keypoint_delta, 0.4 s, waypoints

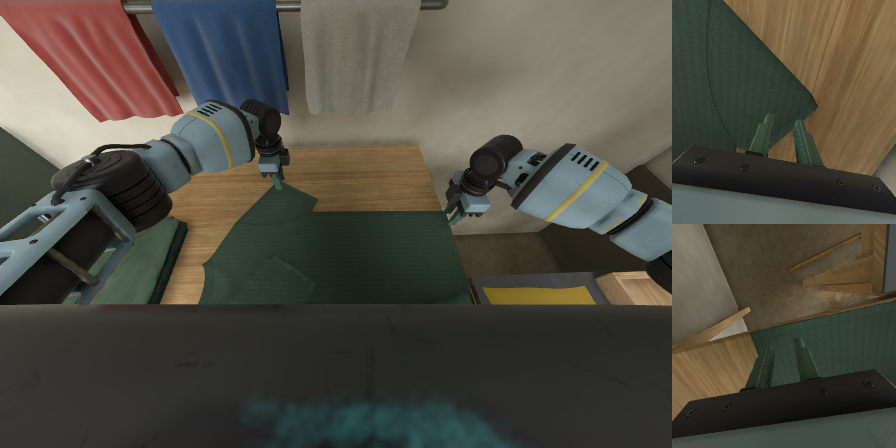R 322 518 357, 0 100 0, 1 0 -100, 28. L -174 513 483, 0 100 1, 0 -1 100, 28. Base. Head 0 57. Camera 1351, 0 84 54, 100 0 0

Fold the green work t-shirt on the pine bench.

R500499497500499501500499501 L500498497500501502500501502 B534500500
